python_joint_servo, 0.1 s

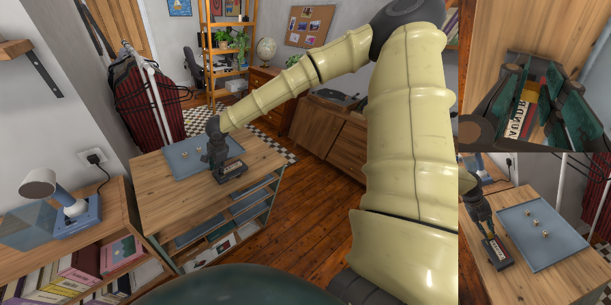R joints 131 30 41 123 -75 -49 -35, 628 -97 82, 11 4 -99, 94 32 11, 21. Torso joints 617. Camera 132 -22 613, 73 -20 -66, -26 -97 0
arm.servo_j([2.291, 0.527, 0.720, 2.139, -1.308, -0.857, -0.618])
arm.gripper.move(0.021)
torso.move(0.617)

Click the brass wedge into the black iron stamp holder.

arm.servo_j([2.277, 0.528, 0.712, 2.136, -1.314, -0.846, -0.629])
arm.gripper.move(0.000)
